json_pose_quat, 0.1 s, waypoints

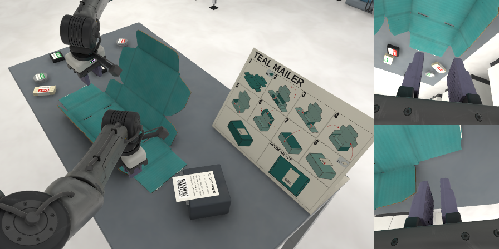R 425 -116 95, 0 0 -100, 57 -82 0, 14. L 308 145 226, -12 27 -95, -70 -70 -11, 35. Base. Camera 535 -574 751, 6 68 -73, 100 -9 0
{"right": {"position": [0.425, -0.116, 0.095], "rotation": [0.002, -0.954, -0.298, -0.002], "gripper": 0.014}, "left": {"position": [0.308, 0.145, 0.226], "rotation": [0.105, -0.917, 0.370, 0.109], "gripper": 0.035}, "base": [0.000, 0.000, 0.000]}

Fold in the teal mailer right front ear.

{"right": {"position": [0.415, -0.147, 0.092], "rotation": [0.002, -0.996, -0.085, -0.001], "gripper": 0.001}, "left": {"position": [0.259, 0.126, 0.171], "rotation": [0.188, -0.898, 0.397, 0.018]}}
